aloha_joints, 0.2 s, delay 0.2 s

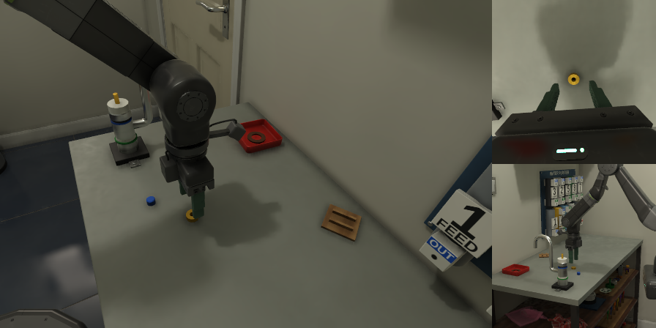R joints 16 50 84 0 46 1, 544 -210 55, 0 0 -100, -29 -96 0, 56. Torso joints 452. Base. Camera 324 -521 481, 58 48 -66, 68 -73 7
[0.286, 0.876, 1.465, 0.002, 0.802, 0.010, 0.51, 0.452, 0.000, 0.000, 0.000]

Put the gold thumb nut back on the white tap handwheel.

[0.285, 0.885, 1.468, 0.001, 0.786, 0.012, 0.51, 0.452, 0.000, 0.000, 0.000]
